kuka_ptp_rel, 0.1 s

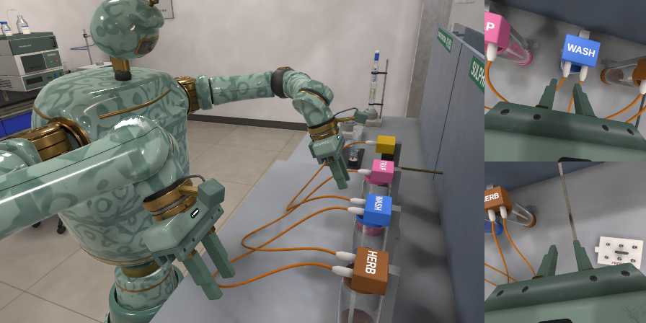R joints 113 72 -91 128 -130 99 26, 460 -306 295, 45 1 -89, 0 -100 -1, 32. L joints 102 32 -88 98 -138 101 36, 570 129 253, 39 0 -92, 0 -100 0, 32. Torso joints 326. Base. Camera 649 -618 643, -38 83 -42, 92 40 -5

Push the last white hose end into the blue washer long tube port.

L: PTP_REL {A1 1.32, A2 1.06, A3 0.35, A4 3.41, A5 0.36, A6 1.87, A7 1.23}
